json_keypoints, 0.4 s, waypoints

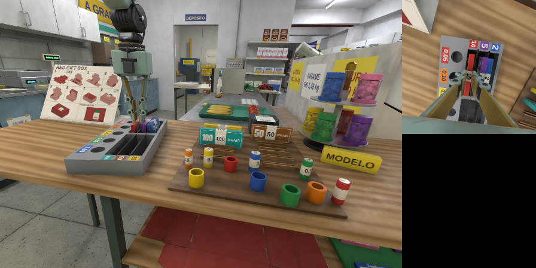R 826 -102 82, 1 0 -100, 21 -98 0, 15. Camera 189 -479 275, 92 17 -34, 20 -98 4
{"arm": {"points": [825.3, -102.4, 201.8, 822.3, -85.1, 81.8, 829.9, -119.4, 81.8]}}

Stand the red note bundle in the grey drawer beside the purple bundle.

{"arm": {"points": [825.7, -105.5, 224.0, 820.8, -80.8, 104.0, 832.0, -129.6, 104.0]}}
